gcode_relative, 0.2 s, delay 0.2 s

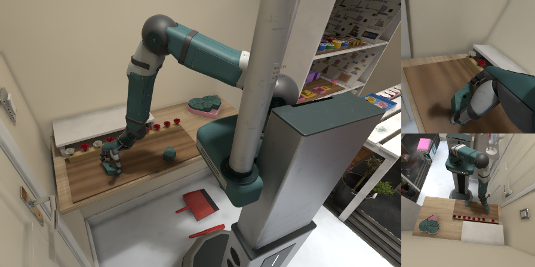R 389 463 46, -14 21 -97, 84 55 0, 54, tips 15 -1 125, 15 93 126, 6 43 73. Base. Camera -331 417 734, 70 -36 -61, -41 -91 6

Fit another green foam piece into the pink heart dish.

G91 G1 X0.1 Y-0.7 Z-1.3 A3.6 B2.3 C-4.9 S37.6
